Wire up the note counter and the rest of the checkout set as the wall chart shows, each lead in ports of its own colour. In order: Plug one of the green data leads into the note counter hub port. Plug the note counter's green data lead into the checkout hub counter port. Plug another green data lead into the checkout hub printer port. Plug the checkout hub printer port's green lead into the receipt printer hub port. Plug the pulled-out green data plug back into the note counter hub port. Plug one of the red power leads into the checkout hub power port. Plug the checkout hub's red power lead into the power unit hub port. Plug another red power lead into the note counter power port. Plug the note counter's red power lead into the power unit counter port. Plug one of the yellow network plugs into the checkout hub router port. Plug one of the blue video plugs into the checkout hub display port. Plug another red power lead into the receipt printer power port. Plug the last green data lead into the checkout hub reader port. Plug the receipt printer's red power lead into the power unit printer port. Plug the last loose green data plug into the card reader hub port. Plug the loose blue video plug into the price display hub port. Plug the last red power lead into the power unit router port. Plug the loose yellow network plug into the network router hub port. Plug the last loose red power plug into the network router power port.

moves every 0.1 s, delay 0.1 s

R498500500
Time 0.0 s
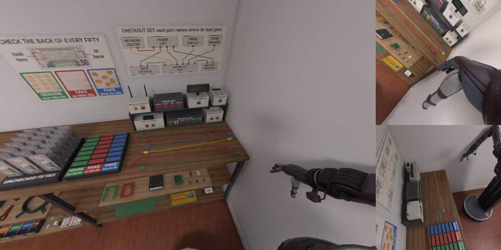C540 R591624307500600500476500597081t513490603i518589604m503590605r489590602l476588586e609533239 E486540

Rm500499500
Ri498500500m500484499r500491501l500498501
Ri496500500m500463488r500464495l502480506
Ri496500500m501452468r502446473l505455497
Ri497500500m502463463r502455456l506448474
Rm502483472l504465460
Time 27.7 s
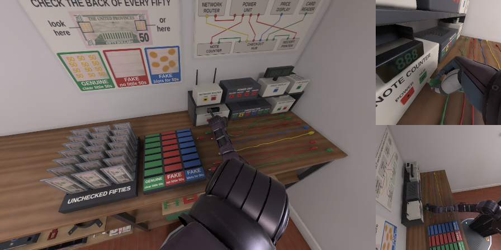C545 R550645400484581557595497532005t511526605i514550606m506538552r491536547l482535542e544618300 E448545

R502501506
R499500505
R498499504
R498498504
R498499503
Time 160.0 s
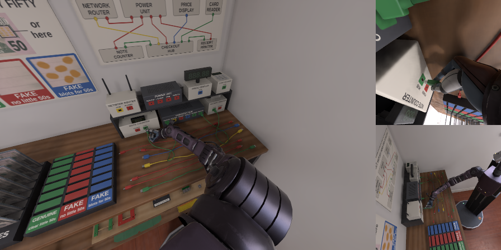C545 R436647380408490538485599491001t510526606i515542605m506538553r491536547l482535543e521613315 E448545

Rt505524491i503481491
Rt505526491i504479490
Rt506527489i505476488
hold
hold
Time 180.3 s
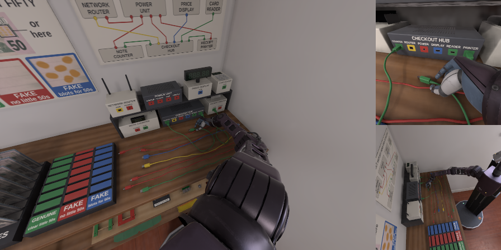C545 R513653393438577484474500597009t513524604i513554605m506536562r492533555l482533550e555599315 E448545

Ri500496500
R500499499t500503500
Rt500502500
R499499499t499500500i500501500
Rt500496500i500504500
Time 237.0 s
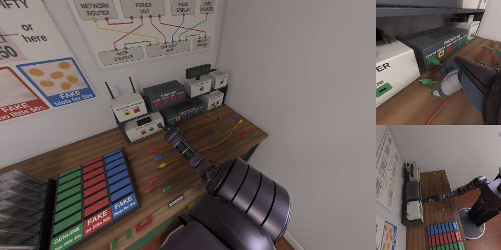C545 R468647383450578538560500580017t513519605i512560605m505536563r492534556l482533551e522624298 E448545

R486503512498508498500
R489507510498508497500
R491511506498508497500
R495513502
R498512499500502499500
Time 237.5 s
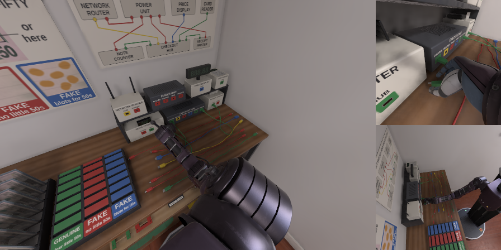C545 R463652388458581541569500572017t513519605i512560605m505536563r492534556l482533551e510622301 E448545

R499508496
R498502493e502501498
R497500490e503502497
R497500489
R496500488
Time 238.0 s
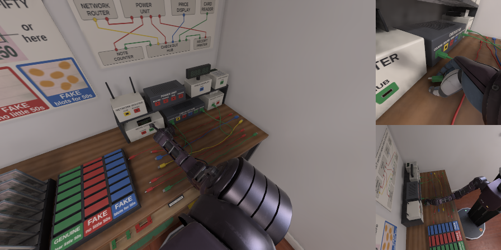C545 R462654385458581541570500572016t513519605i512560605m505536563r492534556l482533551e510623299 E448545

R496499487
R495499487t499500500
R495499487
R496500487
R497499489
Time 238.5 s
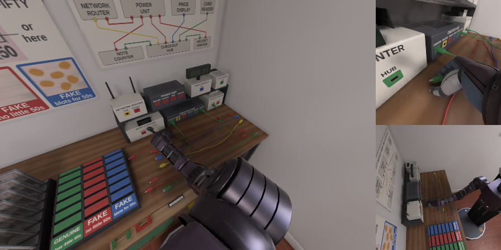C545 R460654378458581541570500572016t513519605i512560605m505536563r492534556l482533551e510625295 E448545

R500494494501495501500
R505488499501490502500
R513486500502486503500
R519486500502484503500
R521488499502484503500
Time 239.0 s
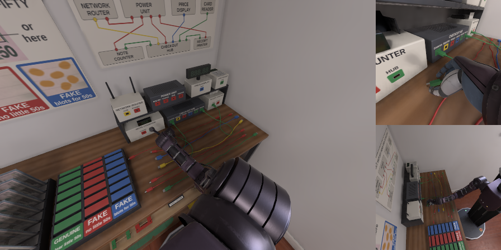C545 R464649377449579534556500583016t513519605i512560605m505536563r492534556l482533551e522625295 E448545

R518490499502487503500e539493505
R510494499501492502500
R503498499
hold
hold
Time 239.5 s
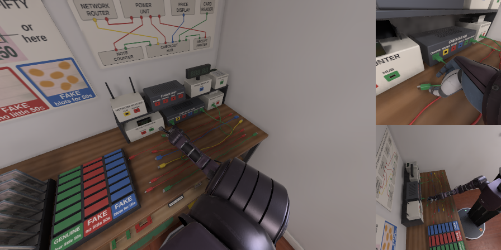C545 R469646377442577528545500589016t513519605i512560605m505536563r492534556l482533551e532624296 E448545

R497500505495497502500t500506500i500496501
R495501511490494504500
R495501515487492504500t500506500i500495500
R495501514486492504500t500502500i501495500
R494501513486492505500t500506498i501492498m500500499r500500499l500500499
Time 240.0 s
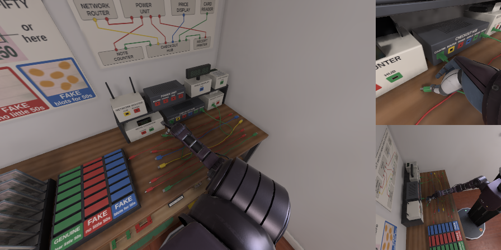C545 R466647381436576509535518592008t513525605i513555606m505536563r492534556l482533551e532618305 E448545

R494502512487492505500t500502500i501496500r500500499
R496506510487492505500t501508498i501493498
R498510507487493504500t500498500i500502500r500500501
R499512503492496503500i499501500r500500501
R500512500t499496501i499503501
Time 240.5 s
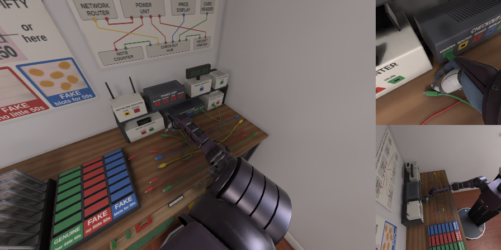C545 R464651385430570485521540589002t513528604i513551605m505536562r492534556l482533550e528612314 E448545

R499508496
R499503494
R498500492
R498500491
R498500491
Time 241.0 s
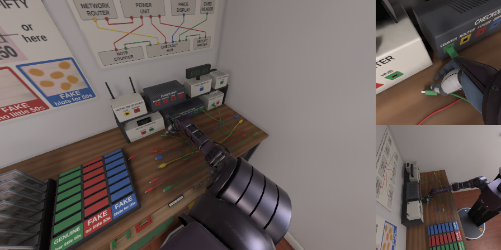C545 R464653383430570485521540589005t513527604i513552605m505536562r492534556l482533550e529614312 E448545

R498500491
R498499491
R498499491
R498499492
R498500493
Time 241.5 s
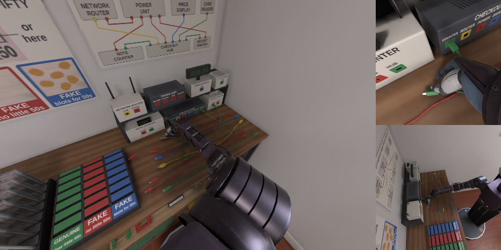C545 R463653379430570485522540589004t513527604i513551605m505536562r492534556l482533550e530615310 E448545

R498500494
R498500494
R498500494
R498500495
R499500497
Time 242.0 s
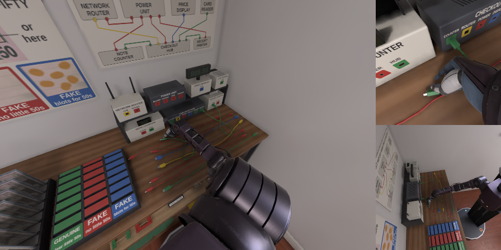C545 R462653376430570485521540589004t513527604i513551605m505536562r492534556l482533550e531617308 E448545

R500500498
hold
hold
Ri500501501
R500497499
R500492500502499500500
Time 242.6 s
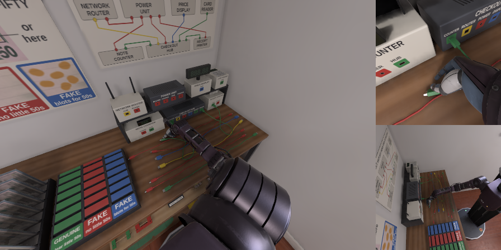C545 R462653376430570485521540589005t512527604i513552606m505536562r492534556l482533550e531617308 E448545

R501488499506497499500
R503489497511494499500i500500499
R504492495515493499500
R504494493517493499500
R504495493517493499500
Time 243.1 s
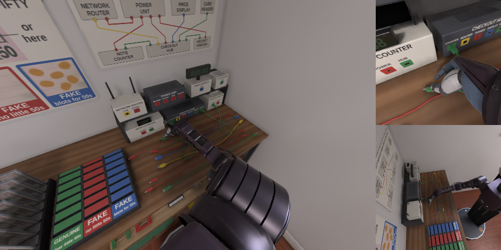C545 R464648375433574493513521597005t512527604i513552605m505536562r492534556l482533550e537617305 E448545

R505496492517492499500
R505496493516492499500e518500491
R505497493516492499500e517500491
R505497492517493499500e515500490
R504496492517493499500e513501488
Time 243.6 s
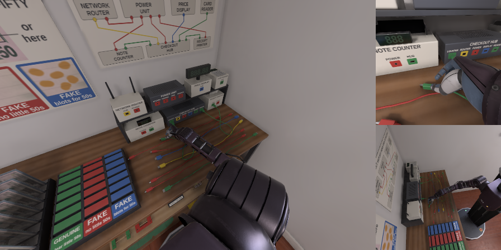C545 R467647372435575507500491600005t512527604i513552605m505536562r492534556l482533550e546618299 E448545

R503497493513494499500
R502499497507497499500
R500500499502499500500
hold
hold
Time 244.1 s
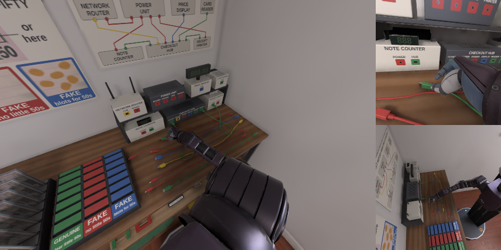C545 R468646370435575512494479598005t512527604i513552605m505536562r492534556l482533550e548618297 E448545

hold
R496502498502496500500t500499500i499501500
R491504497503492500500
R489506496504489500500
R489507496504489501500i500501500
R492508497503492501500
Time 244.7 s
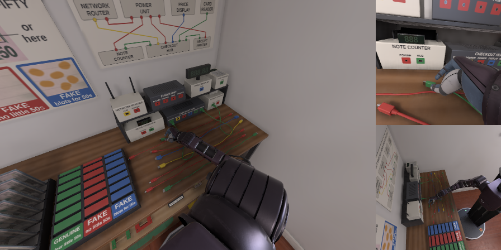C545 R464648369433574508482474595006t512526604i513552605m505536562r492534556l482533550e549615302 E448545

R496508498
R499506498501498500500
R499503499
R499501501500500500500
R499500502
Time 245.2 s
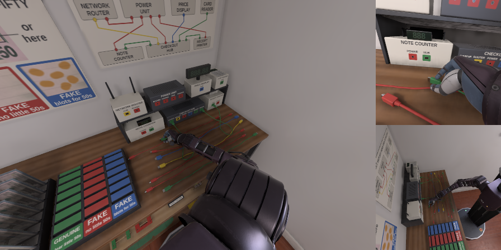C545 R463651369432573506477472593006t512526604i513553605m505536562r492534556l482533550e549614303 E448545

R498500503
R498500503
R498500504i499501501
R499500504
R498500505
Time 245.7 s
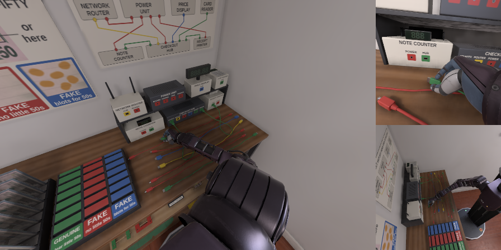C545 R462651371432574506477472593007t512526604i513554606m505536562r492534556l482533550e548613305 E448545

R498500504
R498501504i500499499
R499501504
R499501504
R499502503
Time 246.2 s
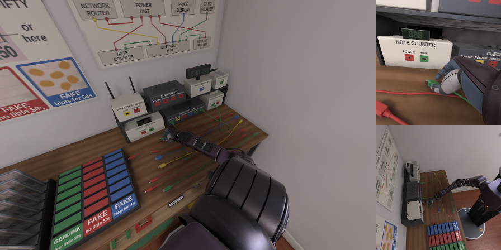C545 R462652373432573506477472593006t512526604i513553605m505536562r492534556l482533550e547612307 E448545

R498503502
R499503501499500499500
R499502501495500498500
R499501501491500498500
R499501501489500497500
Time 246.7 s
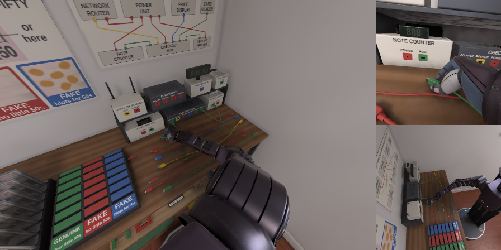C545 R461653375434575502477477595006t513526604i513553605m505536562r492534556l482533550e546610311 E448545

R499501501489500497500t499499500
R499501501489500497500
R499501500490500498500t499498500
R499501500493500498500
R500500500495500498500
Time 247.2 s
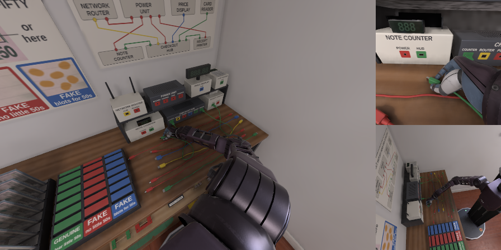C545 R461654375437576488477496597005t513527604i513553605m505536562r492534556l482533550e545603318 E448545

R500500499t499497501
hold
hold
Rt499504500i500496500
Rt499505500
Rt499506500
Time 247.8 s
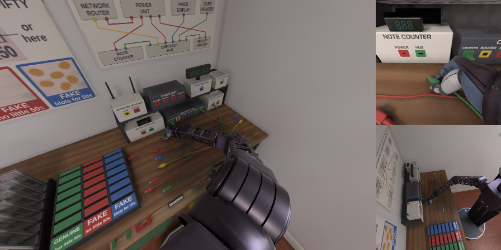C545 R461654375438577485477500597005t513526605i513551605m505536562r492534556l482533550e545602319 E448545

Rt499503499
Rt500508497i501493498m500500499r500500498
Rt500513495i502488495m500500497l501500498
R499500499500503500500t500510497i502490497r500500497
R499499498500508500500t500505498i501495498m500500497
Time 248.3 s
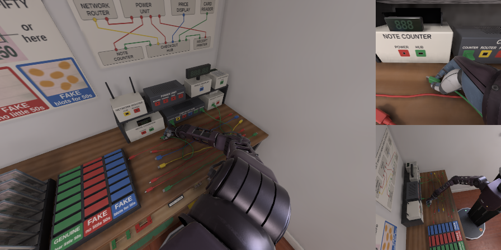C545 R462654375438577485477500597000t513530604i513548605m505536560r492534554l482533549e545603318 E448545

R499499498500510500500t500506498i501495498m500500497r500500498l501500498
Rr500500498
Rt500505499m500500497r500500498l500500498
Rt501505499r500500498
R500493499500501500500m500501498r500501498l500501499
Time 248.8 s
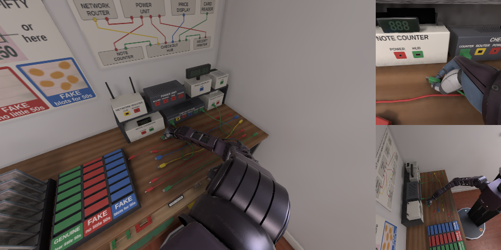C545 R461654375436577492487500599000t513530604i514549605m506537556r492534551l482533546e544607314 E448545

R501481497500502499500l500501499
R504471497498506498500e509493502
R507466498496512497500e507494502
R512468502494517496500t501506498r500501499
R518473508494518495500t501508498i501493498m500500499l500501499
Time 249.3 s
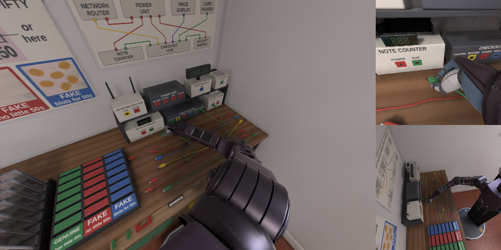C545 R464642375438578496499504600001t513530604i514549605m506537555r492535550l482534545e547605314 E448545

R523481513494518495500t501509497i501491497r500501498
R527490517493518495500t502511497i502490497l500501499
R528496519494518496500t502512496i502488496m500500499l500500499
R528499520497518497500t502513495i502487495l500500499
R529500519501519497500
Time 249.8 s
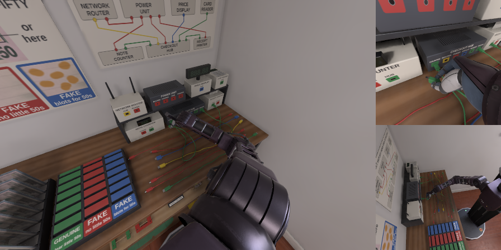C545 R477636383445583507532514594000t513531604i514548605m506538554r492536548l482535543e548603316 E448545

R529500519504520498500t502511496i502488496r499501499e502502498
R529501518505520500500t502513495i502487495
R529501519506519500500
R528503518506519500500
R527505519506519500500
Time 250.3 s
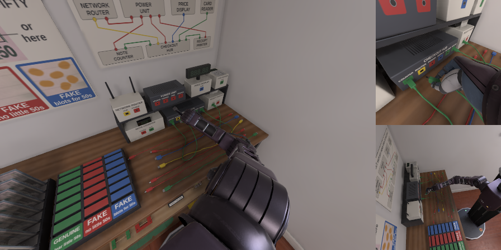C545 R493636394452582531563507578000t514531604i513548605m506537553r491536547l482535543e548605314 E448545

R524510518506519500500
R519518518506519500500
R512526515506518500500e475511499
R504531511505517500500e470511500
R499529506504512499500
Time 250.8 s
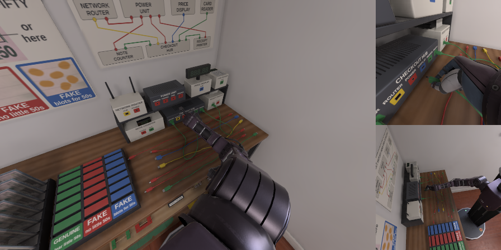C545 R504645404466578553585501553000t514531604i513548605m506537553r491537547l482535543e538610313 E448545

R497523503
R497514501
Rt501508498i501491497
Rt501504499i501495498
Rr500499501
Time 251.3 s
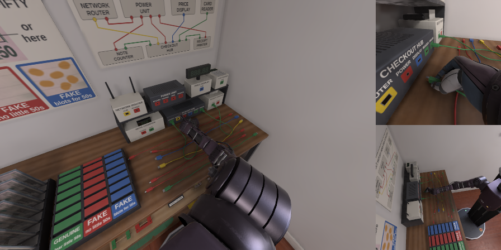C545 R503653406470577557589499547000t514530604i513548605m506537553r491537547l482535543e532612313 E448545

Rm500500501l501500501
Rt501504499i501496499l500500501
Rt500502500i500498500r500501500
Rt500499500i500501500m500500499r500501499l500500499
Rt500497500i500503500m500500499l500500499
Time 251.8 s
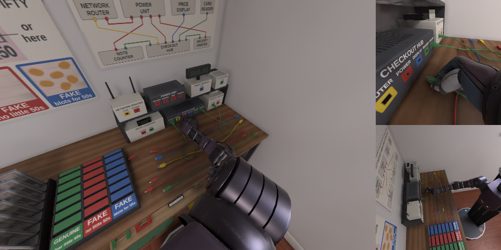C545 R503653406470577557588500547001t514529605i513549605m506537554r491536548l481535544e532612313 E448545

Rt500495500i500505500
Rt499488500i499512500m500499504r500498502l501499503
R500500500i499510500m500500504r500499503l500499503
Rt499493500m500500505r500498506l501499505
Rm500500505r500500504
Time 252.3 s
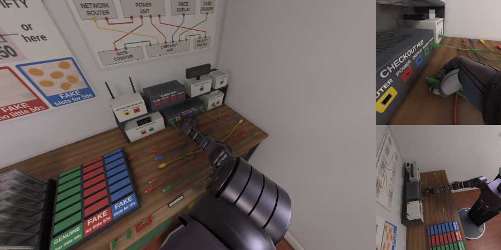C545 R503653406470577557588500547018t513518605i513560605m506537557r491535550l482534545e532612313 E448545

Rm500500505r500500502l500500502
Rr500500502l500500501
Rl500500501
hold
R500499499r500500501
R500498499r500500501l500500501
R500494498
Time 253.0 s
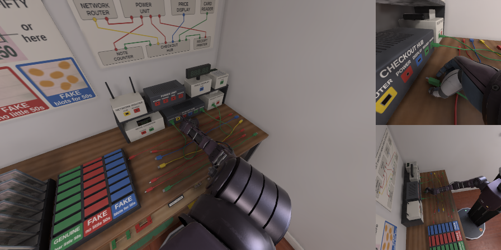C545 R504653406470577557588500547019t513517605i513562605m506537562r491534554l482533549e532612313 E448545

R501489496
R504485490r500499501
R508484485l501499500
R509487483
R507491485
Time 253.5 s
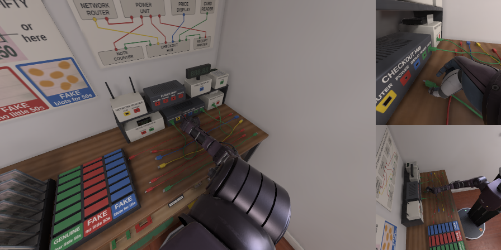C545 R506647402470577557588499547019t513517605i513562605m506537562r492534556l482533550e539612311 E448545

R504495491500501500500
hold
hold
hold
R495501502502501496500t500506500i500495500
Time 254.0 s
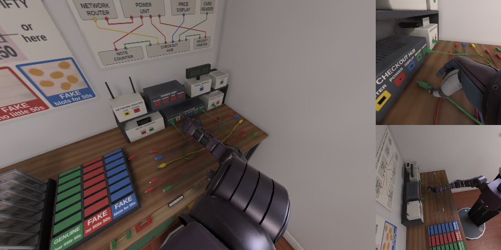C545 R507646399471577557589500546019t513517605i513562605m506537562r492533556l482533550e541613309 E448545

R490503506503502491500i500490500
R487504508504503489500t500506500i500495500
R486503508504504488500t500505500i500495500
R487503508504504488500t500502499
R488504507504503489500t500508498i501491498m500499499r500501499e469501504
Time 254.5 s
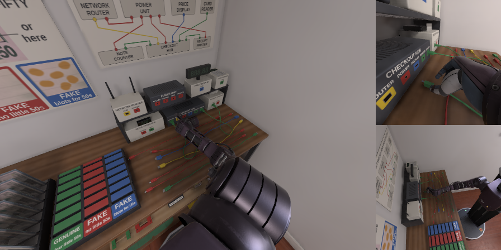C545 R503648403487577562589482541009t513524605i513554605m506537562r492533556l482533550e528613313 E448545

R491507505503502492500t500504499i501496499m500499500
R494509501502501495500t501510497i502490497m500500499r500501498l500501499
R498506500501501497500t500499500i500500501m499500501r500500501l500501500
R500503499t501505498i501494498m500500499r500500499l500500499
R500501499t499495502i498506502m500500501r500500501l500500501
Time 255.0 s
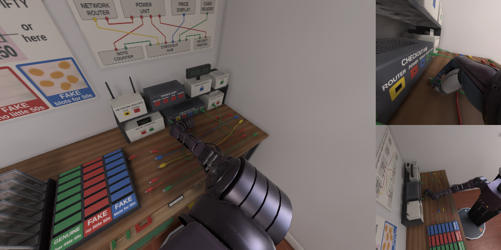C545 R500651405497576565588471537000t513531603i514546604m505537562r492534555l482533549e520613314 E448545

R501500500i499506501m500500501
R503499500t499495502l500500501
R504499501
R505499501
R505499501
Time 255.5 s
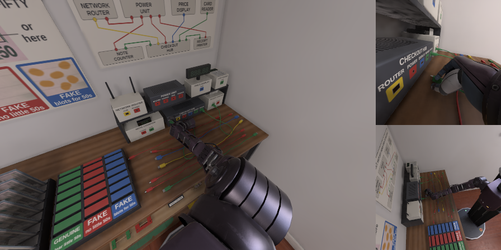C545 R501651406497576565588471537004t512527604i513551605m505537563r492534555l482533550e521613314 E448545

R505499501
R504500501
R503500500
hold
hold
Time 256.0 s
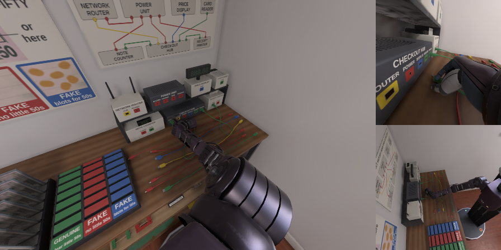C545 R503652406497576565588471537004t512527604i513552605m505537563r492534555l482533550e522613314 E448545

hold
R499497499
R499496499
R502496498500504500500
R505498498501509500500
R505499499501510500500e483499501
